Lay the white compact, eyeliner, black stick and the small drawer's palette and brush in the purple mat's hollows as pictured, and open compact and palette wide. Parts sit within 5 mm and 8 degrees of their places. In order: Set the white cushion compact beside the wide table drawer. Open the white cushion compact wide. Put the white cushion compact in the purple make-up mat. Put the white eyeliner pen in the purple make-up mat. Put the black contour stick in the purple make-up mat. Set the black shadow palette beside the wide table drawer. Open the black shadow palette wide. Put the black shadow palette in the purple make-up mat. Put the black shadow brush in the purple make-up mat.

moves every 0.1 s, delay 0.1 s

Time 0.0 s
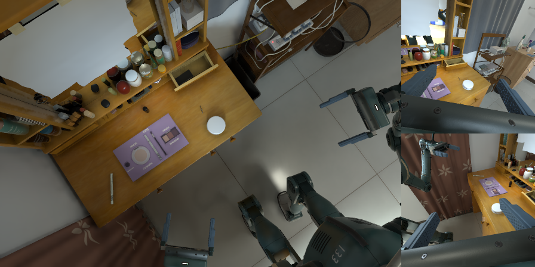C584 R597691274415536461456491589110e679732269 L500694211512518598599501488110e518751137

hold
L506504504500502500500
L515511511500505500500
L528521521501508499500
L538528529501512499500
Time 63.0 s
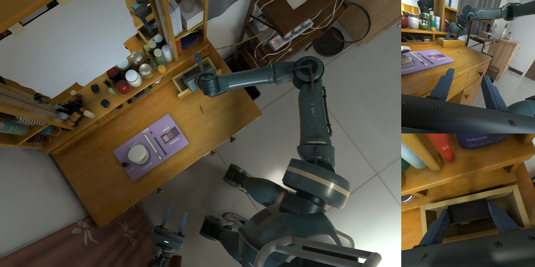C584 R498764337471584546585500553071e586700315 L487753207533506594594500467050e525762109

R495470462500492500500e501490501 L498544503504498498500
R492486446500489500500e496495501 L497536513
R492497437500487500500 L496526523501499500500
R491498436500487500500 L496519528
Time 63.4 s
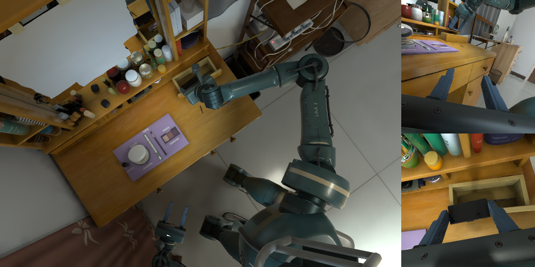C584 R495753320465583543577500563071e587697316 L486769210531500595595500469050e531764113

R492499436499487500500 L496514526
R491498436499487500500 L496510521
R492497436500487500500 L498506513
R492497436500487500500e465505495
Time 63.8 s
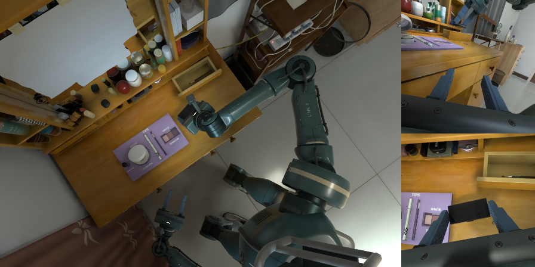C584 R492753293458584535564500577071e579699315 L484775220531499595595500469050e528766122

R492498436500487500500e460505492
R492499437500487500500e457505489
R492502439500487499500
R492504442500488500500
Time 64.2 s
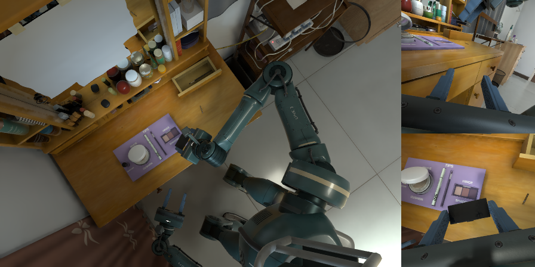C584 R489752266452583527549500587071e563702312 L484775220530500595595500470050e527766123

R494507449499491500500
R495509456499495500500
R496511460500496500500
R495512462500497500500e469511476
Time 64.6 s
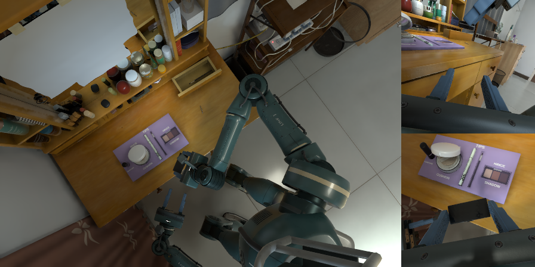C584 R486755246450584521538500592071e547707304 L484775220530500595595500470050e527766123

R496513463500497500500
R495514463500497500500
R496515462500496500500
R496515463499497500500
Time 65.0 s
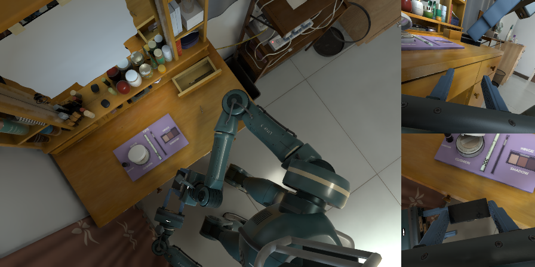C584 R484761230449584519534499594071e535712293 L484775220530500595595500470050e527766123

R497513468499497500500
R497510476
R498506487
R499502495500499500500
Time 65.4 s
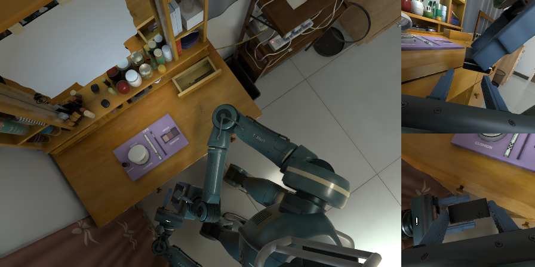C584 R483766218448584517531500595071e528717283 L484775220530500595595500470050e527766123

hold
hold
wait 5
R497505499500501500500 L500498500
R495510498 L500496500
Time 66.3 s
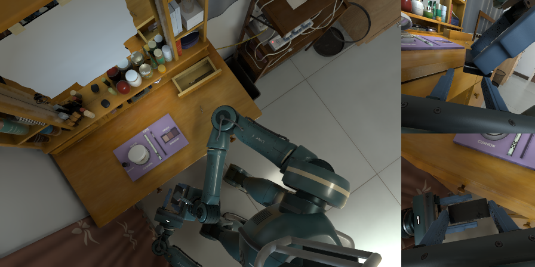C584 R483766217448584516530500595071e527718282 L484775220530500595595500470050e527766123

R496513498500501500500
R499511499
R500507500
hold
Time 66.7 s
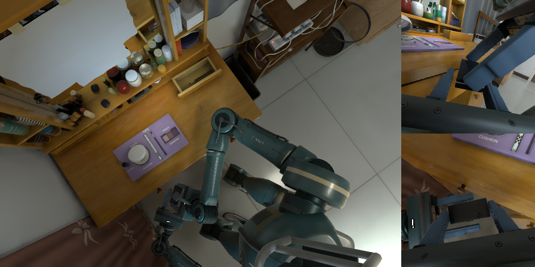C584 R481770217448584517531500595071e527720280 L484774220530500595595500470050e527766123

hold
L500500500500500500460
L500500500500500500460
L499500500500500500460
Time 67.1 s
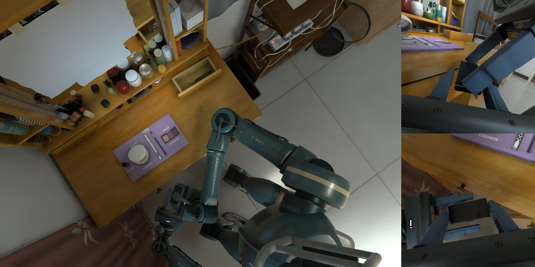C584 R481771217448584517531500595071e527720280 L484774220530500595595500470047e527766123

L500500500500500500462
hold
hold
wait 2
R499500501501500500510
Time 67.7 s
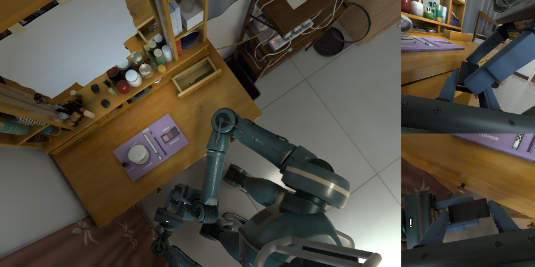C584 R482771217448584517531500595071e527720280 L484774220530500595595500470033e527766123

R499500501501500500503e498496500
R500500500500500500509
hold
hold
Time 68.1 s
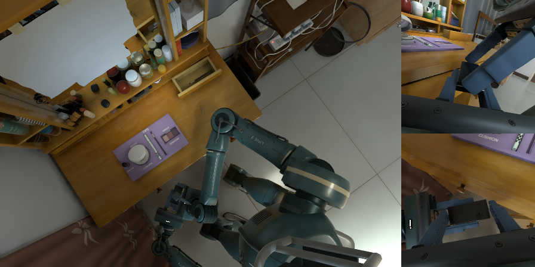C584 R481771217448584518531499595076e527719280 L484774220530500595595500470033e527766123

hold
R501495500
R503488500500500499500
R505486499499500497484
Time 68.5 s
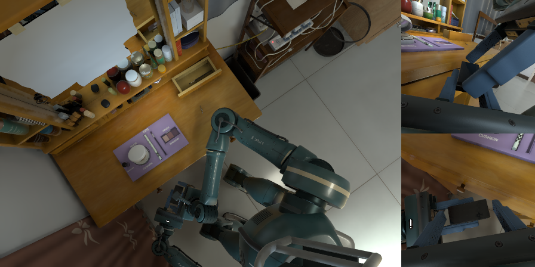C584 R482770217448584517531500595085e527719281 L484774220530500595595500470033e527766123

R508491499497500493500
R511496499497500490475
R513499499497500489500
R512501499496500489480
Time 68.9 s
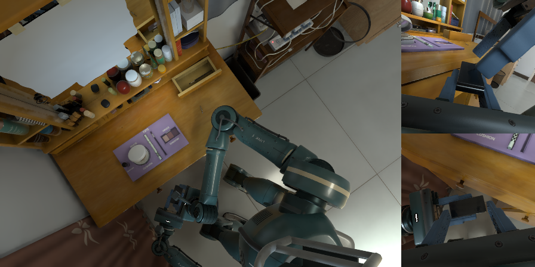C584 R485766217456588515531500595062e527718282 L484774220530500595595500470033e527766123

R510503499496500491500
R506503499498500493482
R504503500
R502503500500500498481
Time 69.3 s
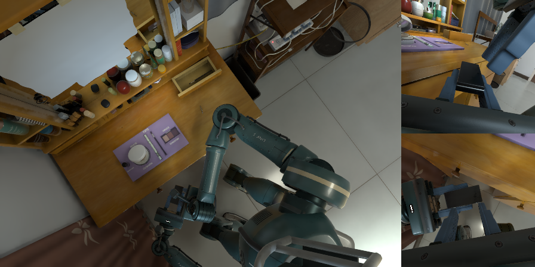C584 R489767216468594511531500595034e528718282 L484774220530500595595500470033e527766123

R501504500
R501504500499500499480
R501504500
R500503500
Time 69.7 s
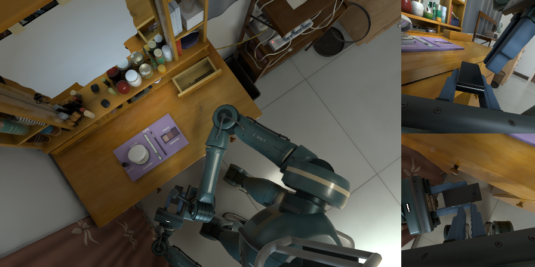C584 R490768216470595510531500595006e528719282 L484774220530500595595500470033e527766123

hold
hold
hold
L499500501
L497500502
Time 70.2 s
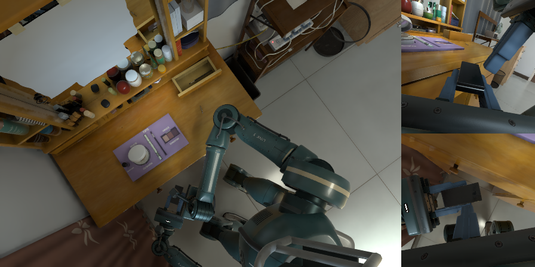C584 R490769216470595510531500595000e528719283 L484774220530500595595500470033e527766123

L495500503
L495499504
L495499504
L496500504
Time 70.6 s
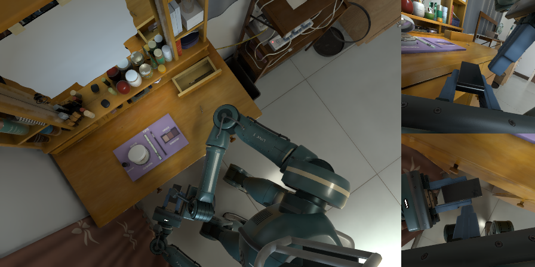C584 R490769216470595510531500595000e528719283 L482774222530500595595500470033e526766124

L496501504
L496500504
L495500504
L495500504
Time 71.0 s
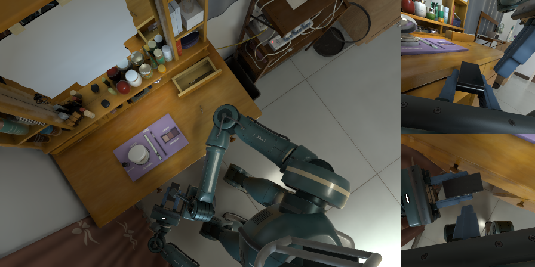C584 R490769216470595510531500595000e528719283 L481774223530500595595500470033e524766125

L495500504
L496500504
L496500504
L495500503
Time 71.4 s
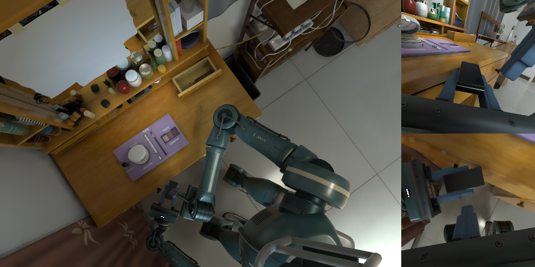C584 R490769216470595510531500595000e528719283 L479774225531500595595500469033e522765127

L495500503e497501506
L495500504e497501507
L495500504
R500500500 L500500500
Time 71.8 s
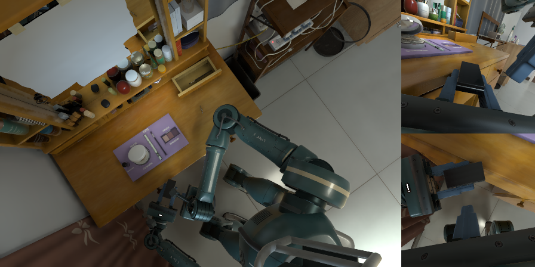C584 R490769216470595510531500595000e528719283 L477774226531500595595500469033e520766129

hold
hold
hold
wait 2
L495499505
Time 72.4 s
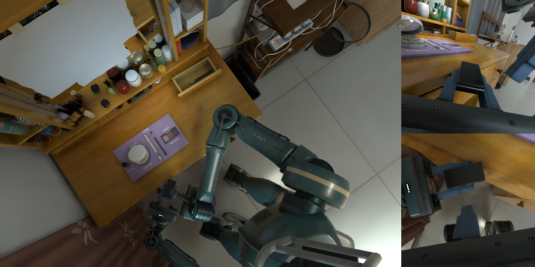C584 R490769216470595510531500595000e528719283 L477774226530500595595500470033e521766129

L490499509
L489499510
hold
hold
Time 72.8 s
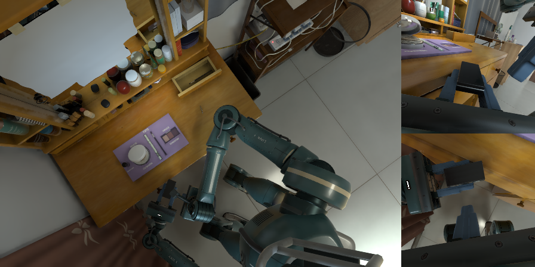C584 R490769216470595510531500595000e528719282 L477774226533500594594500467033e519765130

R491503505500501499500
R483506510499502499500
R479508511499502499500
R482509510499502500500
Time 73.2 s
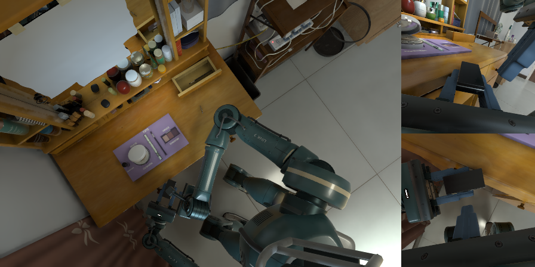C584 R486770218471595510533500594000e528719283 L477774226534500594594500466033e519765130

R485508507500501500500
R487507506
R487505505
R484504508
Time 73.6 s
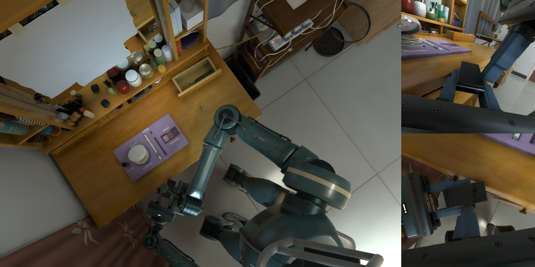C584 R481773219472595510533500594000e528719283 L477774226534500594594500466033e518765130

R484504510
R485503510
R485501510
R485499510
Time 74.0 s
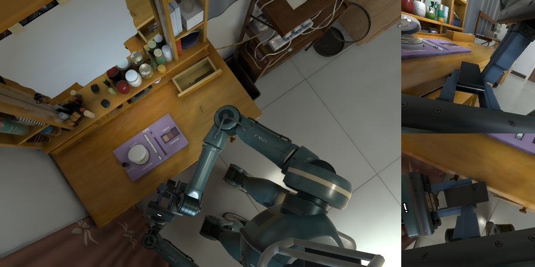C584 R481773219474596509533500595000e528719282 L477774226534500594594500466033e518765130

R485496510
R485494510
R485492510
R485492510
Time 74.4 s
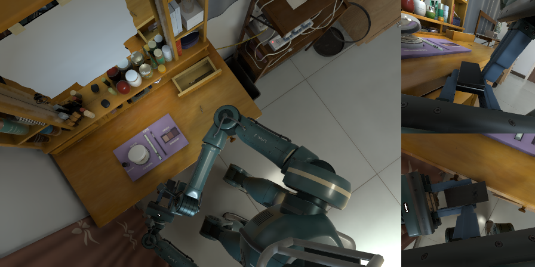C584 R481771219475596509533500595000e528719282 L477774226534500594594499466033e518765130

hold
R488503509
hold
hold
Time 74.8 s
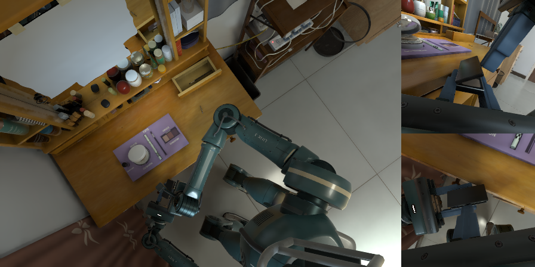C584 R480768220473596509533500594000e527717283 L477774226534500594594500466033e518765130

hold
R494506505502501506510 L494499506
R497504503504500511518 L498499502
R501502501506499515500 L502499498
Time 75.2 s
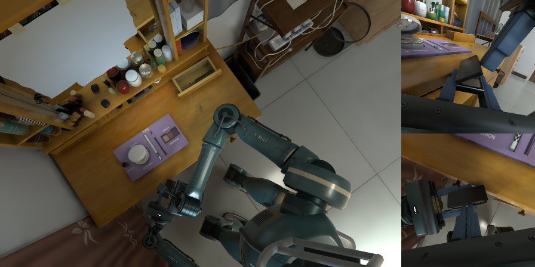C584 R480768220468594511533501594005e527717283 L477774226533500594594500467033e519765130

R505499498506499516516 L505499494
R509495494505499514500 L505499494
R508495494503499511540
R504497497502499507540
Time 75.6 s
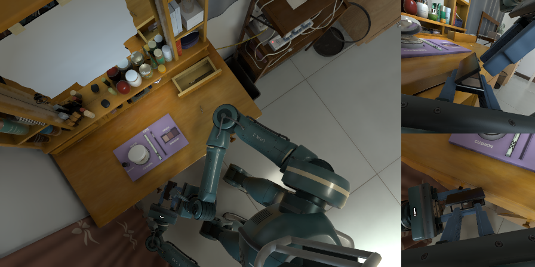C584 R481767219449584517532500595030e528719283 L478774224530500595595500470033e522766127

R501499499501499503540
R500500500500500500540
R500501500500500499533
hold
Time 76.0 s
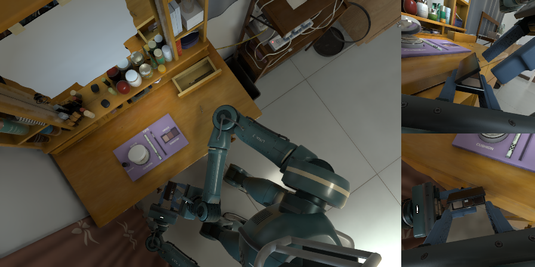C584 R482767218446582517531500595066e528719282 L478774224530500595595500470033e522766127

R500500500500500500500
hold
R498500501
R489501504
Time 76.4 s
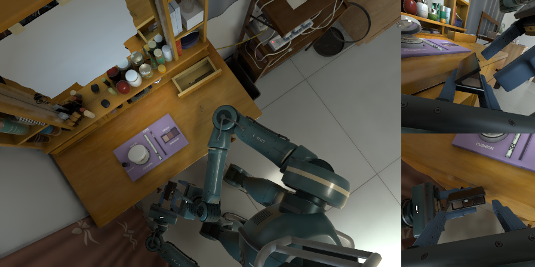C584 R482767218446582517531500595085e528719282 L478774224530500595595500470033e522766127

R480502507
R482508506
R490514503e500501499
R497512501
